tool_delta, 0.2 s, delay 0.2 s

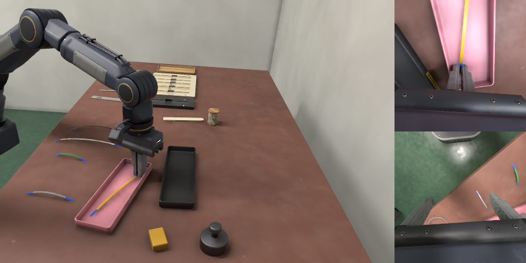R -449 304 571, 0 100 0, 60 0 80, 110. L -115 489 669, 0 100 0, -88 -1 47, 4. Camera 505, 3 48 88, 100 -6 0

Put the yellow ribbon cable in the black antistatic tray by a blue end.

R500500500500500500500 L500500457501500500501
